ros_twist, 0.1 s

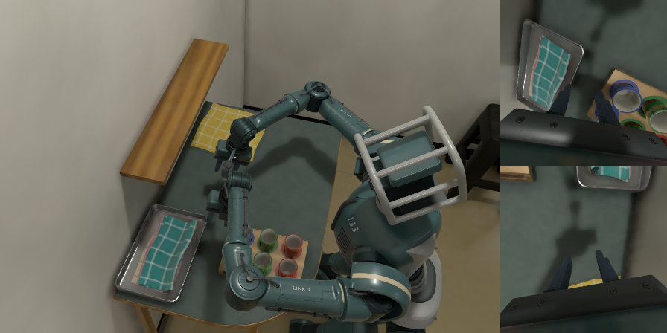R 538 -163 882, 28 5 -96, 94 19 29, 44. L 501 35 887, 29 5 -95, -94 -19 -30, 44. Base. Camera 242 720 2064, 15 -61 -78, -97 -26 2

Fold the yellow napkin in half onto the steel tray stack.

right_twist: {linear: {x: -0.002, y: -0.056, z: 0.008}, angular: {x: -0.05, y: 0.08, z: 0.05}}
right_gripper: {position: 0.044}
left_twist: {linear: {x: -0.019, y: -0.055, z: 0.010}, angular: {x: -0.01, y: 0.06, z: 0.08}}
left_gripper: {position: 0.044}
cmd_vel: {linear: {x: 0.000, y: 0.000}, angular: {z: 0.00}}
